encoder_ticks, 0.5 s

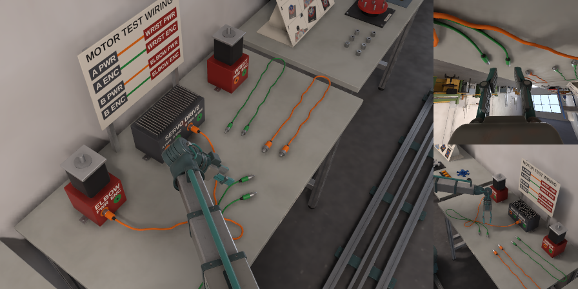R joints 35 83 118 111 -39 -83 93, 528 -517 74, -35 -53 -78, 84 -55 0, 34. Torso joints 648. Base. Camera 111 112 1152, 37 -51 -77, -81 -58 0
2451,2990,118,111,1600,1104,3104,34,648,0,0,2048

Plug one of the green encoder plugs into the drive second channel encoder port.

2513,2950,124,117,1594,1186,3067,32,648,0,0,2048
